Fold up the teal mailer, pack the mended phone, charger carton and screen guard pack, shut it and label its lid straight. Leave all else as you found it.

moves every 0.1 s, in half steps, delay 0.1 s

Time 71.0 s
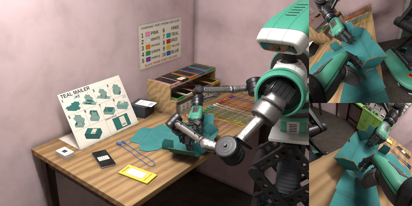C523 R557731693519598493462501408027t515527624i524568625m503569625r490541562l478540556e636683733 L539729643519598493468500405027t514474624i523432626m504432625r490459562l478460556e570685558

Rt499496500l500500502 Lt501502500i501499500r500500502
Rt500497500r500500502 Lt501502500m501500500r500500502l500500502
R500498500t500497500l500500501 L500498500r500500502
R496476503 L496476501r500500502
R493448505500500498500 L490448502500500498500
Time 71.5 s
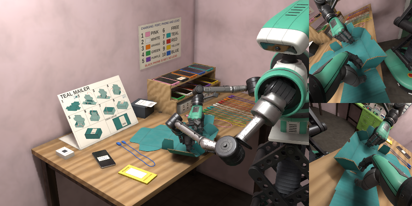C523 R557731693519598493462501408031t515523624i524569625m506569625r490540566l478539559e635683733 L539729643519598493468500405030t515475624i524431626m506431625r490460565l478460559e569685558

R487430506t500501500 L485430505l501501501
R483432507498500498500t500500501i500502500m500502500 L481430507t500502500i500498500m500498500
R458442517498500498500 L458442513498500498500
R432456530499500496500 L431456522497500496500t500501500m500498500
R411472536499500496500 L410472530
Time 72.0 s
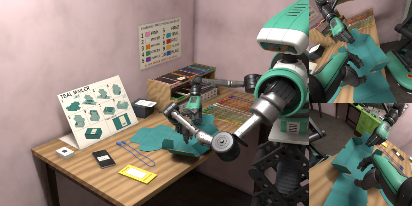C523 R551716696521597491461500408034t515522625i524570625m506571625r490540566l478539559e626676732 L533714645520598492468499405033t515477624i524429626m506430625r490460566l479461560e562680565

R405484537t500501499 L406482532499500496500
R435492525 L435492523
R473496511 L473496511
hold
hold
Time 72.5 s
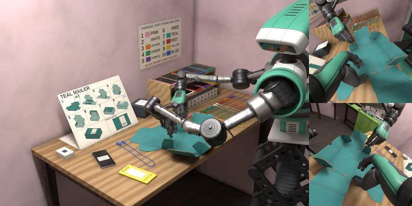C523 R535713702523597491461500408033t515523624i524571625m506571625r490540566l478539559e614669726 L517711651523597491467499405034t515477624i524429626m506429626r490460566l479461560e556674577

R500500500500500500500
hold
hold
hold
R486514500 L484514503
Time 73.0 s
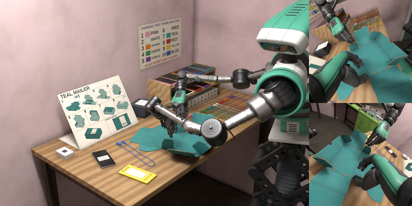C523 R535713702523597491461500408033t515523624i524571625m506571625r490540566l478539559e613669726 L517711651522597491468499405034t515477624i524429626m506429626r490460566l479461560e556674577

R472530501502500500500 L470532505
R476542500 L472544505
R488544500t500502500i500498500m500497500 L488544502t500497500i500504500m500503500
R498538500t500504500i500496500m500495500 L500538498t500495500i500506500m500505500
R502526500i500496500m500495500 L504528499t500495500i500506500m500505500
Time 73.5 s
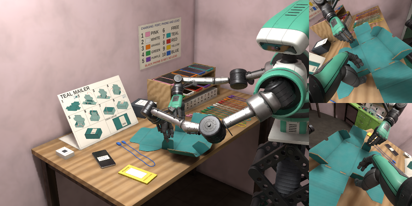C523 R531721702523597492461501408031t515524624i524570625m506569625r490540566l478539559e608668719 L513719651523597491468499405030t515476624i524431626m506431626r490460566l479461560e556675582

R502514500t500503500i500496500m500495500 L502514500t500495500i500506500m500506500
Rt500503500i500496500m500495500 L500506500t500496500i500506500m500506500
Rt500503500i500496500m500495500 Lt500496500i500506500m500506500
Rt500503500i500496500m500495500 Lt500496500i500506500m500506500
Rt500503500i500496500m500495500 Lt500496500i500506500m500506500
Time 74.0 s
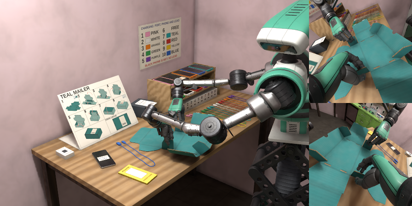C523 R532724702523597492462501408018t515529624i524563625m506561625r490540566l478539559e608668719 L513722651522597491468499405014t515469624i524441626m506440626r490460566l479461560e556675582

Rt500503500i500495500m500495500 Lt500496500i500506500m500506500
Rt500504500i500495500m500495500 Lt500495500i500506500m500506500
Rt500504500i500495500m500495500 Lt500495500m500505499
Rt500504500i500495500m500495500 Lt500495500m500502499
Rt500504500i500495500 Lt500492498i499506498m499504498
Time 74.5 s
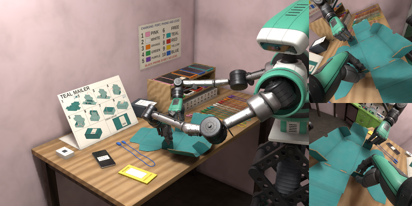C523 R532724702523597492461501408006t515534624i524556625m506553626r490540566l478539559e608668719 L513722651522597491468499405001t515464625i524448626m507447626r490460566l479461560e556675582

Rt500504500i500495500 Lt502481492i497511495m499510494r500500497l500500498
R504498499503500508500t500507498i499497499m500496498 L504500499503498506500t503472486i495516493m499515491
R510498496505500515500t502518493i497493496m499490494r500500497l500500498e541524538 L510498496505500515500t504471485i495515493m499515491r500500497l501500497
R515498495508500523500t503527487i496489494m498485491l501500497 L513498494508500523500t504470486i495515493r500500497
R517498493508500523500t504527487i497488494m498484491r500500497 L515498493508500525500r500500497l501499497
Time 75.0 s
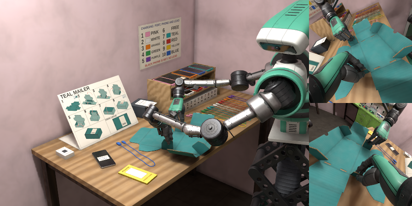C523 R532724702516599494461501408000t515538624i523551625m506552626r490540564l478539558e615672725 L514722651516599494468499405000t514462624i524450625m504449625r490460563l479461557e558678576

R515498493508500525500t504527487i498487494m498483490r500500497l501501497 L515500493508500525500r500500497
R515500493508500525500r500500497 L513502494508500525500i498516493r500500497l500500498e520510450
R515500495508500523500r500500497l500500498 L513502496508500525500r500499497l500500498e520508450
R515502495508500523500i496489495r500500497l500500498 L513504496508500523500
R513504496508500523500 L515506495508502523500
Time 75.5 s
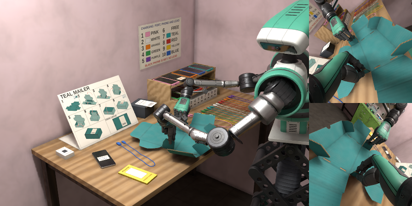C523 R535723701495600502462500408000t515538623i525550624m505551625r490540560l479540554e627678732 L516721650495600502469500405000t515462624i526451625m504449625r490460558l479460553e563681564

R513504496510500523500r500501497l500501498 L515506493508502525500i493513494m500513493r499499498l500499498
R513504496510502523500 L515508493508502525500
R513506496508502525500 L515508493508500523500
R516508497508500525500r499501499l500501499 L515510493508500523500t503469485r500498499l500499499
R516508497510500525500 L515512493508502523500
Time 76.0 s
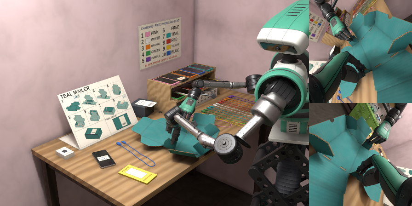C523 R537723699474596510461499408000t514539623i523550624m505551626r490541557l478541552e638681736 L519721649474596510469501405000t516463624i527452625m508450625r490458556l478459551e569683554

R515510495510500523500 L515514493508502525500
R513510496508500523500r500502499 L515514493508502523500
R515514495507500519500 L517516493505500519500
R519516495506500513500 L521520492502500514500
R523518492 L523522492t504469485m497511494
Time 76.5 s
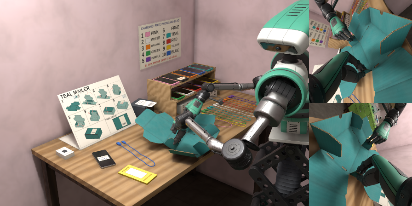C523 R541723698456589516462498408000t514539623i523550624m505551626r490543556l478542551e648683738 L522721648456589517468502405000t516463624i527452625m508450625r490457556l478458551e575683545

R523520494 L525524490500502502500
R521524494 L523528490500502498500t505468485i492514493
R521528494499502496500 L521530490497500494500
R521532492497502492500 L519534493
R517536493496500489500 L517538495494500491500
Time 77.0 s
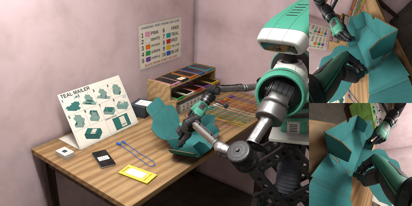C523 R546725696454587517462498408000t513538623i523549624m505550624r490543556l478542551e653683739 L528723646455587518468502405000t513463624i526452625m504450624r490457556l478458551e579682542

R511540496496500487500 L514540498494500487500
R506540499496502487500 L508540499493500485500t509468485i493514493
R502534502498502488500t506529487i498491496m499486493 L502534498
L498520498497500492500
hold
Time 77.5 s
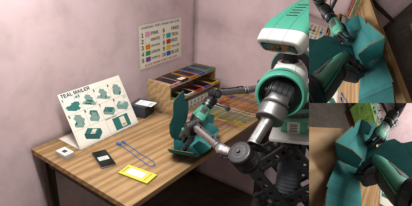C523 R549731694460591515462499408000t514538624i524549624m507550624r490543556l478542551e653684738 L531730646460590515467502406000t513463624i522451625m504450624r490457556l478458551e579684542

hold
L498504498t509468484
L498500498t507475490i498511495m501510495
L498498498t502491498i499504499m501503499
Rt506529486m497485492 Lt500501500i500499500m499500500
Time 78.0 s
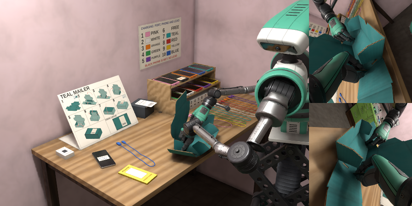C523 R549731694461591515462499408000t514538624i524549624m508550624r490543556l478542551e653684738 L531729645461591515467501406000t513463624i523451625m505449625r490457556l478458551e579683542

Lt500501500m499499500
Lt500502499i500498500m499499499
Lt500502500i500498500m500498500
Lt501505500i500493500m500495500r500501501l500501501
Lt501509500i500487500m500487500r500501502
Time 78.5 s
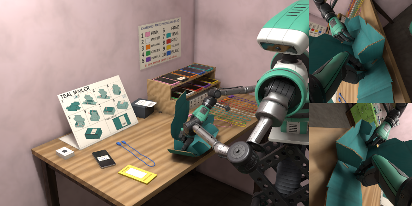C523 R549731694461591515462499408000t514538623i524549624m506550624r490543556l478542551e653684738 L531729645462591514467501405006t513467624i522447625m504445625r490457556l478459551e579683543

Lt502507500i501486500m502487500r500502506l500501504
Rt508529486 Li501491500m502492500r500501504
Lr500501506l501501506
Lt501501500r500501505
Ll501501504
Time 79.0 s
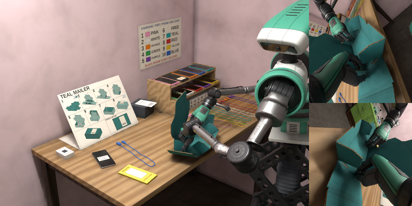C523 R549731694461591515462499407000t514538623i524550624m506550624r490543556l478542551e653684738 L531729645462591514467501405025t514473624i523434625m506433625r490460564l478461557e579683543

Lt502501500r500500502
L500496500
L502472500t501500500r500500501
L506444499
L510424498t499500500
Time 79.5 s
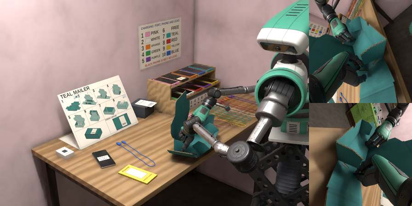C523 R549731694461591515462499407000t514538623i524550624m506550624r490543556l478542551e653684738 L532724645462591514467501405025t516473624i523434625m506433625r490460566l479461559e578682542

L515424495t499503500i500496500m501496500
L538438485500500500500t499508500i500491500m501492500
L560454473500500502500
L581470464
L581480462500500502500
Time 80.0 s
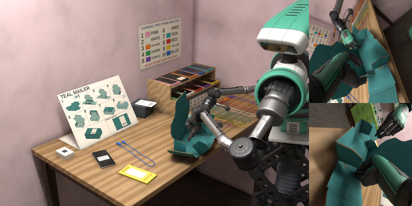C523 R549731694461591515462499407000t514538623i524550624m506550624r490543556l478542551e653684738 L543710640461591515468501405041t515481624i523425625m507425625r490460566l479461559e580673532

L556490474
hold
hold
Rt509529485m499485492
hold
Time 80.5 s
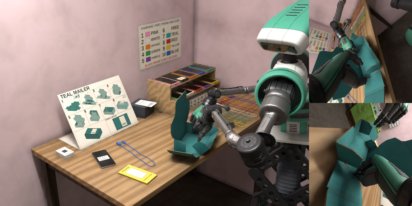C523 R549731694461591515462499407000t514538623i524550624m506550624r490543556l478542551e653684738 L551708636460591515468501405042t515481624i523425625m507425625r490460566l479461559e582667527

hold
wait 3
L496524503t500495500i500505500m500504500
L494546503
L491554506t500495500i500505500m500504500
L487544508t500496500i500505500m500504500
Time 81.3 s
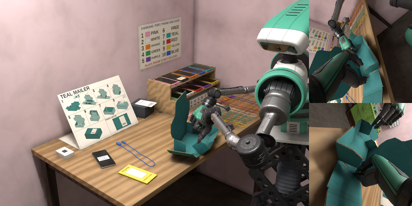C523 R549731694461591515462499407000t514538623i524550624m506550624r490543556l478542551e653684738 L550714637460591515468501405034t515477624i523429625m507429625r490460566l479461559e583670528

L487532508i500505500m500504500
L491522506t500497500i500505500m500504500
Lt500497500i500505500m500504500
L498504502t500496500i500505500m500504500
L498500500t500496500i500505500m500504500
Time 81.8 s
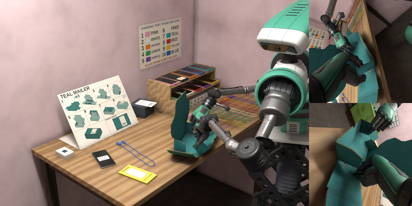C523 R549731694461591515462499407000t514538623i524550624m506550624r490543556l478542551e653684738 L548720638460591515468501405022t515473624i523437626m507435625r490460566l479461559e584673530

Lt500496500i500505500m500504500
Lt500496500i500505500m500504500
Lt500496500i500506500m500504500
Lt500496500i500506499m500504500
Lt500496500i500506499m500504500
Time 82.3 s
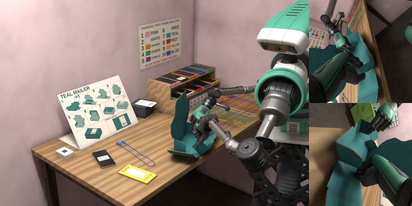C523 R549731694461591515462499407000t514538623i524550624m506550624r490543556l478542551e653684738 L548720638460591515468501405009t515466624i524445626m507441625r490460566l479461559e584673530

Lt500496500i500504500m500505500
Lt499500500i500499500m500505500
L494502503501500494500t500501500m500505500
L487506504501500484500t500496499i499503499m500500499
L481506507502500475500t501491498i499506499m499501499r500500498l500500499
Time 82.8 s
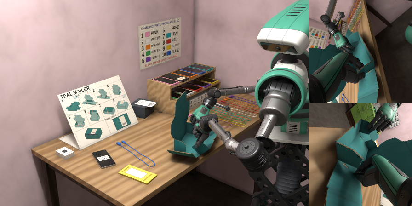C523 R549731694461591515462499407000t514538623i524550624m506550624r490543556l478542551e653684738 L547720638463592515468503405003t515465624i524447625m507448625r490460566l479461559e583674531

Rt510530485i496490495 L479506508501500471500t501486496i498508498m499503498r500500497l501500497
L481508507501500471500i498508497r500500497
L481510505501498471500t501488496i498509497m500504498r500500497l501499497
R499510504 L482510503500498474500r500500497
L483510505500498474500r500500497l500500498
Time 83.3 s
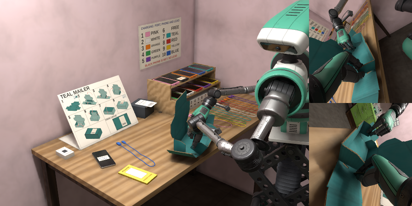C523 R549731694461591515462499407000t514538623i522550624m506550624r490543556l478542551e653684738 L544722640486598516470511405000t515462624i524448626m506448624r490460562l479460556e579678537

L483512505499496472500r500500497l500500498
L483514505499496472500
L484516503497496472500r500499497l500499498
L487516504498498474500
L487518504495498472500
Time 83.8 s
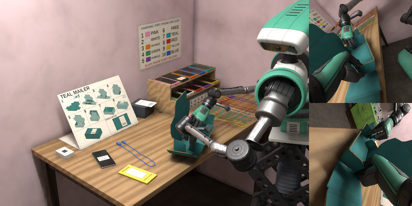C523 R549731694461591515462499407000t514538623i522550624m506550624r490543556l478542551e653684738 L541724641509598515475517405000t515462624i524449626m506448624r490460558l479460553e576682544

L485520505493498473500r499499499l500499499
L487522504492500477500
L491524506491500485500
L495520505491500493500r500498499
L498520502493500497500
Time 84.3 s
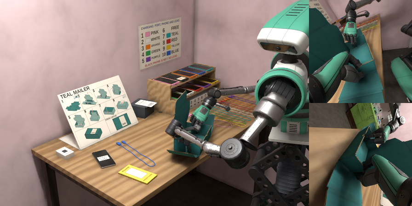C523 R549731694461591515462499407000t515538623i522550624m506550624r490543556l478542551e653684738 L538726642526596511479517404000t515462624i524449626m506447625r490459556l478459551e572684552

hold
hold
hold
R499506504t509529485m499486492
R499502504t506522491i499492497m499489495
R497500505t502508497i500497499m500496498
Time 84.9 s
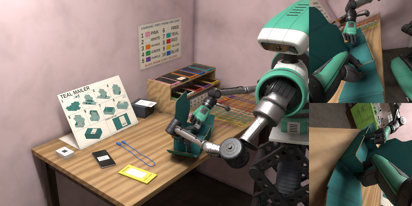C523 R550731694461591515462499407000t514538623i522550624m506550624r490543556l478542551e653684738 L538727642525596511478516404000t515461624i524449626m506447625r490457556l478459551e572684552

Rt500499500i500501500m501500500
Rt501499500m501501500
Rt501499500i500502500m500502500
Rt501499500i500503500m500502500
R496502501t500495500i500507500m500507500r500499501l500499501
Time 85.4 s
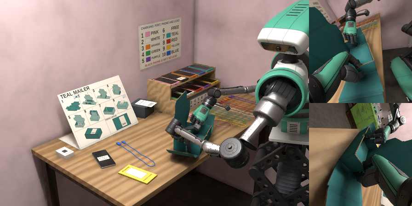C523 R550731695462591515462499408003t514535624i522552625m505553625r490543556l478542551e653684738 L538727643525596511478516404000t515461624i524449626m506447625r490457556l478459551e572684552

Rt500490500i500513500m500513500r500499502l500500503
Rt500492500i501511500r500498506l501498505
Rt501496501i501508501r500499504l501499503
Ri501503501r500499506l501498504
Rm501501500r500499505
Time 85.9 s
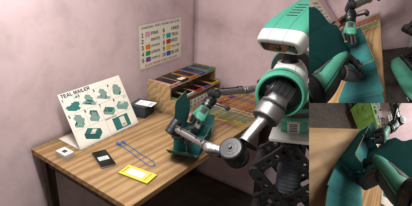C523 R549731694462591515462499408025t515526624i523566625m506566625r490541561l478540556e653684738 L538727643525596511478516404000t515461624i524449626m506447625r490457556l478459551e572684552

Ri501500500r500498503l501499503
Rr500500502l500500502
R498496500r500500501
R504472497497500496500
R511444496497500494500
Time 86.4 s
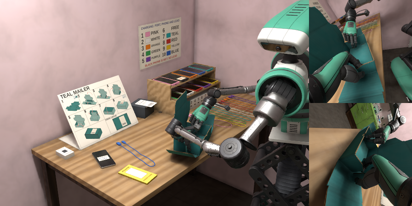C523 R550730694462591515462499408025t515527625i524566625m507567625r490540566l478539559e653684739 L538727643525596511478516404000t515461624i524449626m506447625r490457556l478459551e572684552

R515428493497500492500
R515428495496500490500
R516430509492498489500
R519436527485498486500
R521446551477500484500
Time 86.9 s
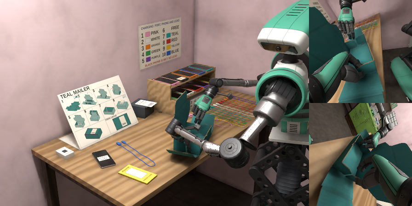C523 R554713694468594510462497408025t515527625i524566625m507567625r490540566l478539559e653678743 L538727643525596511478516404000t515461624i524449626m506447625r490457556l478459551e572684552

R524460569471500483500
R527474585467500485500
R528486593466500490500
R531504598466500494500
R534520602469498499500
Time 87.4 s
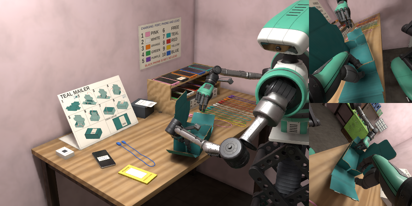C523 R562704712478596485460477411025t515527625i524566625m507567625r490540566l478539559e662673747 L538727643525596511478516404000t515461624i524449626m506447625r490457556l478459551e572684552

R534530602470498503500
R530530594474498504500e518502499
R519522562482500503500
hold
hold
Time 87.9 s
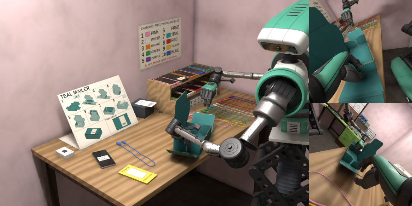C523 R570709731475590465462458417025t515527625i524566625m507567625r490540566l478539559e667674747 L538727643525596511478516404000t515461624i524449626m506447625r490457556l478459551e572684551

hold
hold
hold
R494504503
R492504503
hold
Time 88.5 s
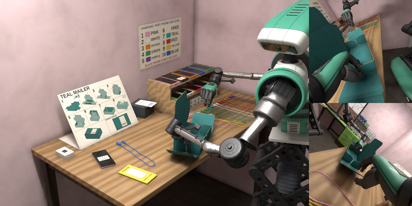C523 R570710731476591465462458417025t515527625i524566625m507567625r490540566l478539559e666674747 L538727643525596511478516404000t515461624i524449626m506447625r490457556l478459551e572684552

hold
hold
R490536500490496502500t500505500i500496500m500497500
R485568494480492503500t500506500i500495500m500496500
R481572483482492503500t500506500i500495500m500496500
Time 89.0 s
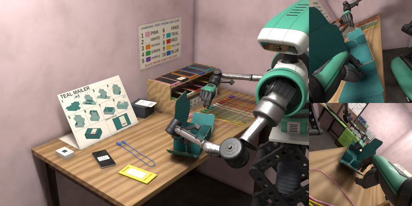C523 R569716730476588459465453419019t515530625i524563625m507564625r490540566l478539559e662678744 L538727643525596511478516404000t515461624i524449626m506447625r490457556l478459551e572684552

R481544473t500505500i500495500m500496500
R484510464m500496500
R485486460t500507498i499496499m500497499
R483472460t501515495i499493498m500496499r500500497l501500498
R483472458t500496500i500503500m500505502r500500501l501500500
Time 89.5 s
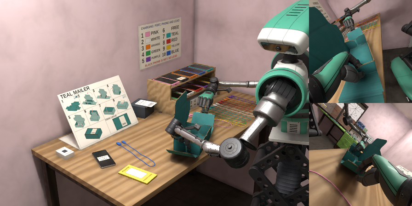C523 R565718722476586456467450420000t516541623i523556625m506556623r490540565l479539559e660681742 L538727643525596511478516404000t515461624i524449626m506447625r490457556l478459551e572684552

R480474457t499486502i501511501m500514503r500500501l500500501
R480478455t499478502i500516501m500522503e496498503
R480480455t500483501i500515501m500522501e494498501
R480482455t500490500i500509500m500517499e492500499
R480486453m500510499
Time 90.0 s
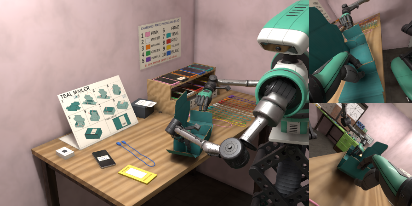C523 R561712711476587456467450420043t515520625i524574626m506581625r490540566l478539560e659681742 L538727643525596511478516404000t515461624i524449626m506447625r490457556l478459551e572684552

R477490451
R477496451m500501500
R477502451m500498501
R479510451m500496501
R480516453m500495501
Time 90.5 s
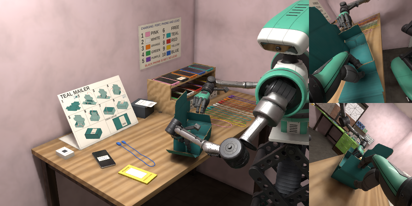C523 R556711698476587456467450420045t515518624i524575625m506582625r490540566l478539560e655684739 L538727643525596511478516404000t515461624i524449626m506447625r490457556l478459551e572684552

R483524462m500495500
R487534470504500497500m500496500
R488538478515500493500m500497500
R489536482529500491500
R494536487538502496500m500499500
